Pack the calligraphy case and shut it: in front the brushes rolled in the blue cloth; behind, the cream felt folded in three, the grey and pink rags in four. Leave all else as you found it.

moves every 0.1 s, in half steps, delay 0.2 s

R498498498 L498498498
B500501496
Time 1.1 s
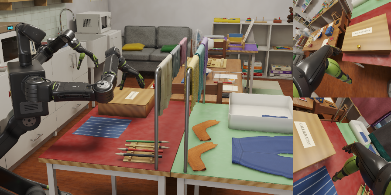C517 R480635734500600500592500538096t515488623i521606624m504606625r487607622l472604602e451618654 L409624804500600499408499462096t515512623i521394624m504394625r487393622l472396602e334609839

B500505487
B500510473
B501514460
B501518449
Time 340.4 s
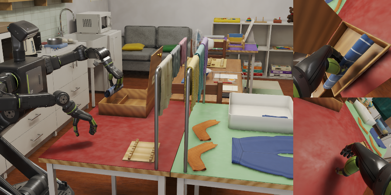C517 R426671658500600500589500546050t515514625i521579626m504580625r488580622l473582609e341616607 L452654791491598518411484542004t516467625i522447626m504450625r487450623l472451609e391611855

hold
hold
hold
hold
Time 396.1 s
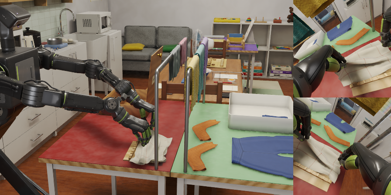C517 R498658611519597515598483488000t513545623i522551625m504553624r487551622l472553609e394597580 L505660649514598484402516512000t515461625i522447626m503448625r487453622l473451609e431606724

R496476499501502496500 L499474504
R497484504 L498482502498502498500
R498492502
L498496502
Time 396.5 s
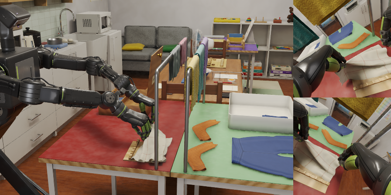C517 R498652610522596516597480486000t513543623i522551625m504554625r487551622l472553609e393595578 L505653649517597483403520515000t515461625i522447626m503448625r487453622l473451609e432604727

R498496502
hold
hold
hold
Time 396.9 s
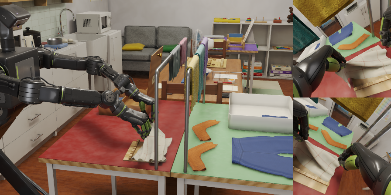C517 R498652610522596516597480486000t513543623i522551625m504554625r487551622l472553609e393595578 L505653649518597483403520515000t515461625i522447626m503448625r487453622l473451609e432604727

R497498504
hold
R495498503
hold
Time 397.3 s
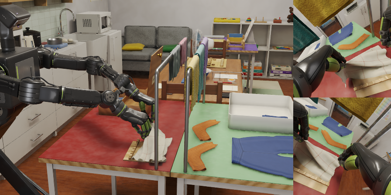C517 R498652610522596516597480486000t513543623i522551625m504554625r487551622l472553609e393595578 L505653649517597483403520515000t515461625i522447626m503448625r487453622l473451609e432604727

hold
hold
R498498502
Rt502501500m500501500l500501500
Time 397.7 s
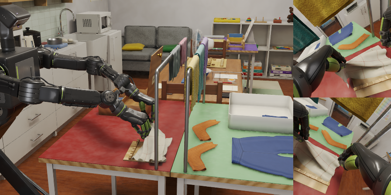C517 R498652611522596516597480486000t513543623i522551625m504554625r487551622l472553609e393595578 L505653649517597483403520515000t515461625i522447626m503448625r487453622l473451609e432604727

R497504506500502502500t502495501i500504501m500506501r500507501l499507501
R496512510500504502500t502484501i499516501m500515500r500515501l499514501
R494520511499506504500t501478501i500521500m500517500r500519500l499519500
R494524513499506506500i499518499m500514499r501513499l500513499
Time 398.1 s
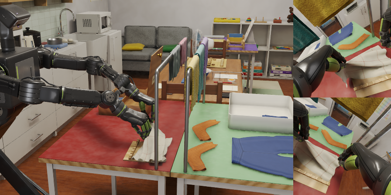C517 R498653611522596515597481484006t515537624i522556626m504560626r487558623l472560610e394595579 L505653649517597483403520515000t515461625i522447626m503448625r487453622l473451609e432604727

R494528513501508506500m500507500r500510499l501508499
R494530513501508506500m500503500l501506499
R496530512499508506500
R498530510499508506500
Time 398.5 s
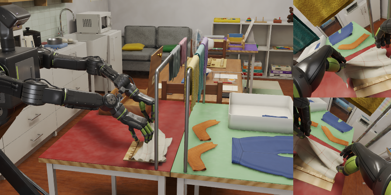C517 R497661614517597515597486478039t515520625i521574625m504574625r487574622l472576609e396598582 L505653649517597483403520515000t515461625i522447626m503448625r487453622l473451609e432604727

R498532510499506506500
R499532508499504506500
R497532506499504506500
R497530506497504504500
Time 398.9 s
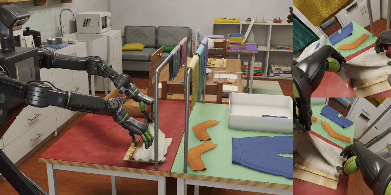C517 R497669616513598514596491474040t515519625i521574625m504574625r487575622l472577609e398601586 L505653649517597483403520515000t515461625i522447626m503448625r487453622l473451609e432604727

R499528504497502504500
R499524504497500504500
R500514502
R497508504500502502500
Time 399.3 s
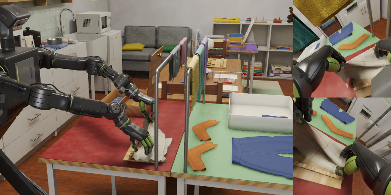C517 R497674616510599512596493473040t515519625i521574625m504574625r487575622l472577609e400605590 L505653649517597483403520515000t515461625i522447626m503448625r487453622l473451609e432604727

R496508501
R496508501
R498506502
R498504502
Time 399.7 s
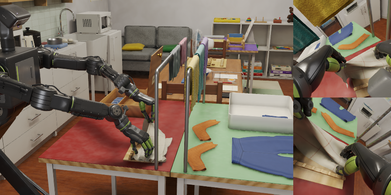C517 R497677616510599512596494472040t515519625i521574625m504574625r487575622l472577609e400606591 L505653649517597483403520515000t515461625i522447626m503448625r487453622l473451609e432604727

hold
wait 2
R498498502
R498502502
R498504502
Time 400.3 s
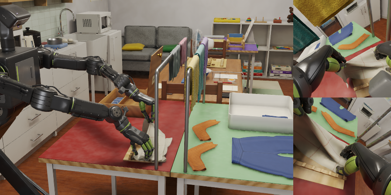C517 R497678616510599512596494472040t515519625i521574625m504574625r487575622l472577609e400607591 L505653649517597483403520515000t515461625i522447626m503448625r487453622l473451609e432604727

R498504502
R498504502
R498504502
R498504500m500502501
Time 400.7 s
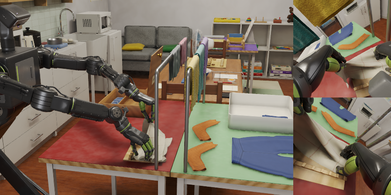C517 R497679617510599511596493472039t515519625i521574625m504573625r487574622l472577609e400607592 L505653649518597483403520515000t515461625i522447626m503448625r487453622l473451609e432604727

hold
R496504499r501501500
hold
Rm500503501
Rr500501500
Rt500501500m500500501r499500500l500498500
Rt500505500i500496500m500495500r499496500l500494500
Rm500494500
Rt500505500i500496500m500494499r500495500l500494500
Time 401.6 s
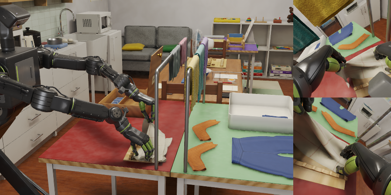C517 R497679616510599511596493472037t515521624i521573625m504572626r487573621l472575609e400608592 L505653649517597483403520515000t515461625i522447626m503448625r487453622l473451609e432604727

R498504502t500505500i500496500m500494499r500495500l500495500
R498506502i500496500m500494500r500495500l500495500
Rt500505500i500496500r500495500l500495500
Rt500505500i500496500m500495500r500495500l500495500
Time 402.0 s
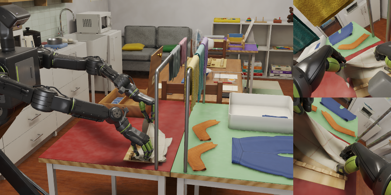C517 R497679617510599512596494472026t515526625i521568625m504565625r487568621l473568609e400608593 L505653649517597483403520515000t515461625i522447626m503448625r487453622l473451609e432604727

R496504499t500505500i500496500m500495500r500495500l500496500
Rt500505500i500496500m500495500r500495500l500496500
R496506499t500505500i500496500m500495500r500495500l500496500
Rt500505500i500496500m500495500r500495500l500496500
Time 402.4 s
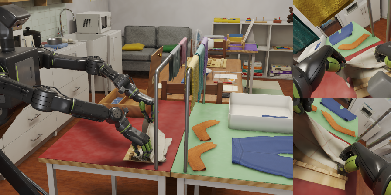C517 R497679617510599512596494472016t515530625i521563625m504559625r487561621l473563609e400608592 L505653649518597483403520515000t515461625i522447626m503448625r487453622l473451609e432604727

Rt499505500i500496500m500495500r500495500l500496500
Rt499506500i500496500m500495500r500495500l500496500
Rt499506499i500496500m500495500r500495500l500496500
Rt500508499i500495500m500499500r500495500l500496500
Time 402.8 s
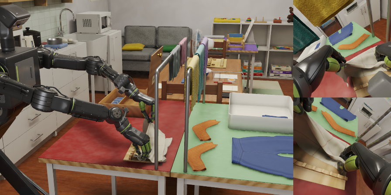C517 R497679617510599512596494472006t515535625i521558625m504553626r487554622l473557609e400608592 L505653649518597483403520515000t515461625i522447626m503448625r487453622l473451609e432604727

R496506501t500503499i500494500r500495500l500495500
Ri500494499r500496500l500495500
Ri500492499l500496500
Ri500493498
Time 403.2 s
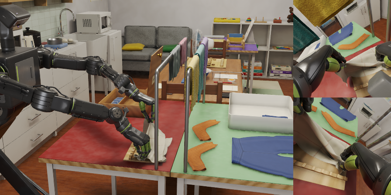C517 R498679616510599511596494472003t515536625i521554626m504553625r487548622l472551609e400608593 L505653649517597483403520515000t515461625i522447626m503448625r487453622l473451609e432604727

Ri500493498
Rt501508498i499497499m500498500
Rt501513496i499495498m500497499
Rt501515495i499494497
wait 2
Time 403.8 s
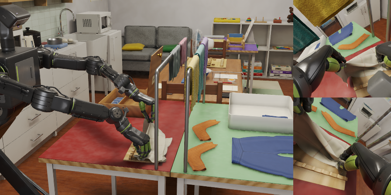C517 R498679617510599512596493472002t515536625i521552626m504552625r487548622l473549609e400608593 L505653649517597483403520515000t515461625i522447626m503448625r487453622l473451609e432604727

hold
hold
R496498499
R496492499t502518494i499490496m500496498
R498480500t502519494
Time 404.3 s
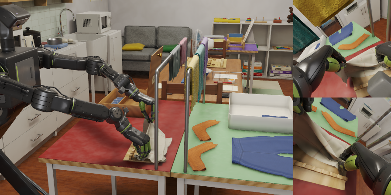C517 R498679616510599511596494472001t514537625i521553626m504552626r487548622l473549609e400608593 L505653649517597483403520515000t515461625i522447626m503448625r487453622l473451609e432604727

R500470500i499490497
R500468498
R498472498i499489496
R498478498m501494497
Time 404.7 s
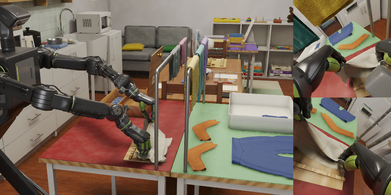C517 R498674616510599511596494472000t514538625i521553626m504553626r487548622l473549609e400605591 L505653649517597483403520515000t515461625i522447626m503448625r487453622l473451609e432604727

R498484498t502519493i499489496
hold
hold
hold
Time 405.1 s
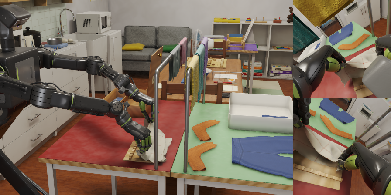C517 R498671615510599512596494472000t514537625i521552626m505553626r487548622l473549609e400603591 L505653649517597483403520515000t515461625i522447626m503448625r487453622l473451609e432604727

hold
R496488499500498498500
R495478495499498496500 L500496502500502498500
R495466491499498494500 L500492502500504498500
R495458493501496492500 L499490504500504500500
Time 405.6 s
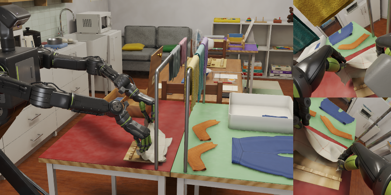C517 R498669615511599511596492473000t514537625i521552626m505553626r487548622l473549609e399602589 L506653649518597483403521515000t515461625i522447626m503448625r487453622l473451609e432604727

R495448491502494490500 L499484504500504500500
R493446491500494490500 L500480502498506500500
R495444491500496490500 L500478502498506500500
R495444493500496490500 L499474504498506500500
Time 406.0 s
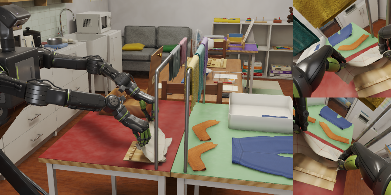C517 R498659613517598512596486477000t514537625i521552626m505553626r487548622l473549609e396597583 L506650650517597482404521519000t515461625i522447626m503448625r487453622l473451609e432603728

R496440497499496492500 L497470504498504498500
R496438499499498492500 L497466504499502496500
R494436497499500492500 L495458503499500494500e504478503
R494436497497500493500 L495448503499500494500
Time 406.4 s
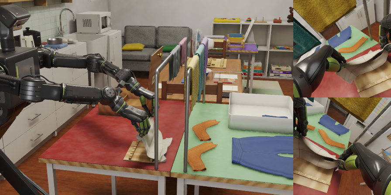C517 R498645611525596512595478479000t514537625i521552626m505553626r487548622l473549609e393592578 L506644650519596480405523521000t515461625i522447626m503448625r487453622l473451609e432600730

R494432499497500493500 L495440503499500494500
R496430501497500493500 L497434504499500494500
R496432499497500493500 L495432503499500494500
R496432499497500493500 L495432503499500496500
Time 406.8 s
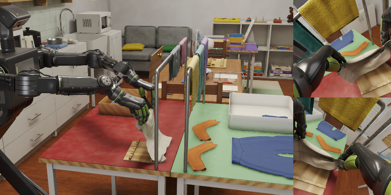C517 R497633611529595510594474479000t514537625i521552626m505553626r487548622l473549609e391586576 L506633650523595479406527521000t515461625i522447626m503448625r487453622l473451609e433595732

R496434501497500493500 L494434501499500496500e498470502
R495434503497500493500 L494438501499500494500e498468500
R495436503499500494500 L494440501497500491500
R493438503499500494500 L493442503497500493500
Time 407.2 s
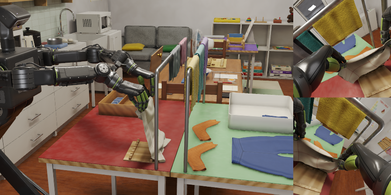C517 R497617610534594508593468480000t515537625i521553626m505553626r487548622l473549609e389580575 L505617650527594479408532521000t515461625i522447626m503448625r487453622l473451609e432588733

R491438503499500494500 L491438505499500494500
R491440503497500493500 L491440505499500494500
R491438503497500491500 L491440503497500493500
R491438503499500492500 L489440502499500494500
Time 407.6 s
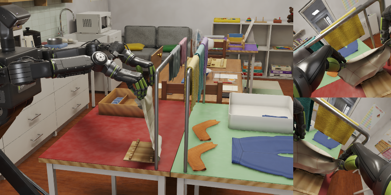C517 R496605611538592507591464480000t515537625i521553626m505553626r487548622l473549609e387575575 L504606651532592477409536520000t515461625i522447626m503448625r487453622l473451609e432583734

R489440502499500494500 L489440504499500492500e493470503
R487442504499500494500 L488442502499500492500
R489448504499500494500 L489448504499500494500
R491456505499500496500e495478505 L489456502499502496500
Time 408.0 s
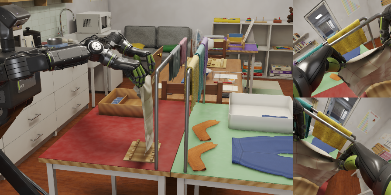C517 R494593611543590507589459480000t515537625i521553626m505553626r487548622l473549609e385570574 L503593651537590477411541520000t515461625i522447626m503448625r487453622l473451609e431577735

R493468505499500496500 L493466503498500498500
R495478503 L493478503498500498500
R496490501 L496490501
hold
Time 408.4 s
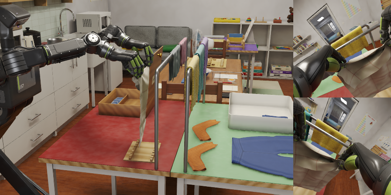C517 R493586611546589506588456481000t515538625i521553626m505553626r487548622l473549609e384567574 L502586651539589476412544520000t515461625i522447626m503448625r487453622l473451609e430574736

hold
hold
hold
hold
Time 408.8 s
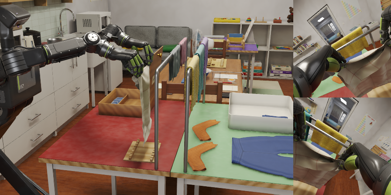C517 R493585611546589506588456481000t515538625i521553626m505553626r487548622l473549609e383567574 L502586651539589476412544520000t515461625i522447626m503448625r487453622l473451609e430574736

B498505500
B495517500
L497496508 B490531500
B486542500
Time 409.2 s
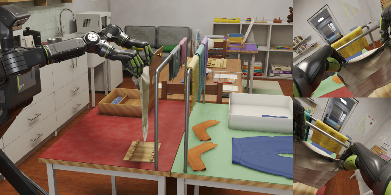C517 R493586612546589507588456480000t515538625i521553626m505553626r487548622l473549609e383567578 L501586652539589476412544520000t515461625i522447626m503448625r487453622l473451609e430574739

B484551500
B482556500
B481557500
B483554500
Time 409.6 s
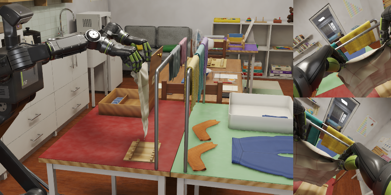C517 R491585638546589506588456481000t515538625i521553626m505553626r487548622l473549609e381566600 L499586677539589475412544520000t515461625i522447626m503448625r487453622l473451609e428574762

B485548499
B488539499
B491527500
B496513501
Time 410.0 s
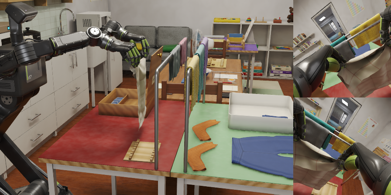C517 R489585661546589505588456481000t515538625i521553626m505553626r487548622l473549609e379567622 L497586701539589475412544520000t515461625i522447626m503448625r487453622l473451609e426574782

hold
hold
hold
hold
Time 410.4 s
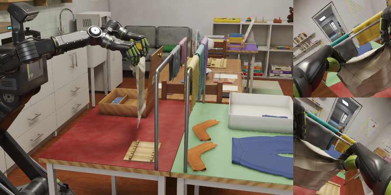C517 R489586661546589506588456480000t515538625i521553626m505553626r487548622l473549609e379567625 L497586700539589476412544520000t515461625i522447626m503448625r487453622l473451609e425574785

hold
hold
hold
hold
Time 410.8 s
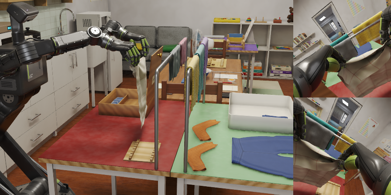C517 R488585662546589506588456481000t515538625i521553626m505553626r487548622l473549609e379566625 L497586702539589476412544520000t515461625i522447626m503448625r487453622l473451609e425574786

hold
hold
R503500509 L502500511
R507506517 L507506517
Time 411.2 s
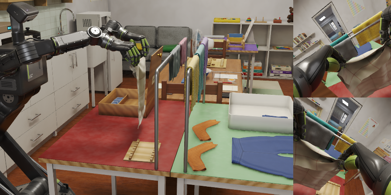C517 R489585662546589506588456481000t515538625i521553626m505553626r487548622l473549609e379567625 L497586702539589476412544520000t515461625i522447626m503448625r487453622l473451609e425574786

R512512524 L512512524
R514516527 L516516527
R514520527500500502500 L515518531500500502500
R512522526 L514520529
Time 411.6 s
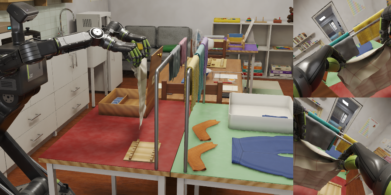C517 R491588666546589506588456481000t515538625i521553626m505553626r487548622l473549609e382567628 L500589706539589476412544520000t515461625i522447626m503448625r487453622l473451609e426576789

R508524526 L510522526
R505524521 L506524523
R501526516502502500500 L503524517
R500526512 L500526512500500502500
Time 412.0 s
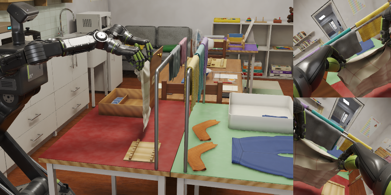C517 R494594671545589506588457481000t515538625i521553626m505553626r487548622l473549609e385569631 L503594711538589476412543520000t515461625i522447626m503448625r487453622l473451609e426579794

R497528506500500502500 L497526508
R493528503 L493526505500500502500
R485528504502500502500 L485528504502500502500e501508506
R477530504501500504500 L479530505502500502500e501506508
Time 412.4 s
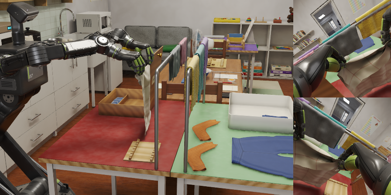C517 R494600673544590506589458480000t515538625i521553626m505553626r487548622l473549609e386572632 L503600713537590475411542520000t515461625i522447626m503448625r487453622l473451609e426583796

R473532506 L475530506501500504500
R470532507501500504500 L472532508
R468532507501500504500 L470534507501500504500
R466534507501500504500 L468536507501500504500
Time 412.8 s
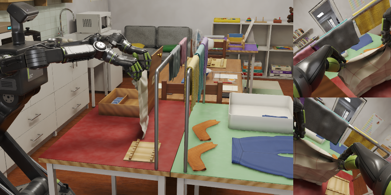C517 R488608674541591507590461480000t515537625i521553626m505553626r487548622l473549609e385574629 L497608715534591476410539521000t515461625i522447626m503448625r487453622l473451609e426585800

R464536508501500506500 L465536506501500504500
R462538510501500506500 L460538508501500506500
R458538511501500504500 L458538509
R456536511501500504500 L458538511501500504500
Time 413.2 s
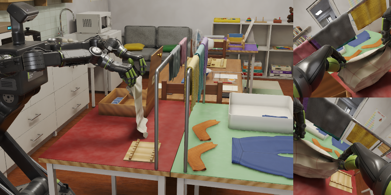C517 R481616676538592508591464479000t515537625i521553626m505553626r487548622l473549609e383577625 L490616716531592477409536521000t515461625i522447626m503448625r487453622l473451609e425589804

R454538511501500506500 L456538511501500506500e495512519
R454540511501500506500 L454538511501500506500e495508515
R454538509501500504500 L456538511501500504500
R456536511501498504500 L456538509501500504500
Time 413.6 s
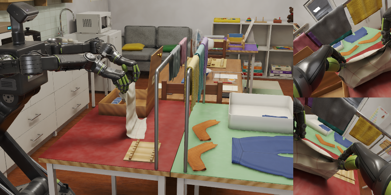C517 R470626678534594508592468479000t515537625i521553626m505553626r487548622l473549609e381580622 L479626718527594477408532521000t515461625i522447626m503448625r487453622l473451609e424592809

R458536509501500506500 L458536509501500506500
R458536509501500506500 L460536510503500507500
R460534510501500506500 L462534510503500505500
R462534510501500506500e497506495 L462534508501500506500
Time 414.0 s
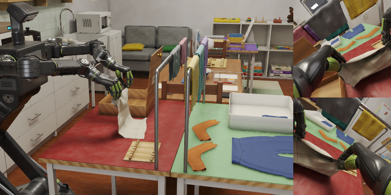C517 R462633680531595509593471479000t515537625i521553626m505553626r487548622l473549609e379583619 L471633720524595478407529521000t515461625i522447626m503448625r487453622l473451609e423596812

R462534510501500506500 L462536508501500506500
R462534510501500506500 L462534508501500506500
R462534508501500506500 L462534508501500506500
R462532508501500506500 L464532508501500506500e496508510
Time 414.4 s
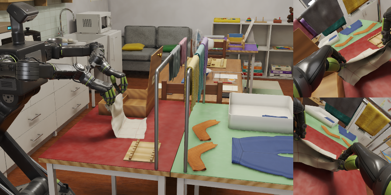C517 R453642682526596510595476478000t514537625i521552626m505553626r487548622l473549609e378585618 L462642722519596479405524521000t515461625i522447626m503448625r487453622l473451609e422600814

R462532508501500506500 L464532508503500505500
R462532508501500506500 L464532508503500505500
R468528507501500504500 L468528507501500506500
R475524506501500504500 L475524506
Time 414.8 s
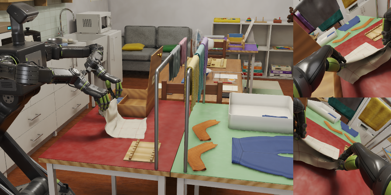C517 R445650684522597511596481478000t514537625i521552626m505553626r487548622l473549609e377589617 L455650724516597481404520521000t515461625i522447626m503448625r487453622l473451609e421602815

R481516505 L481518505502500502500
R485510504 L485510504502500502500
R491504503500500502500
L496500501
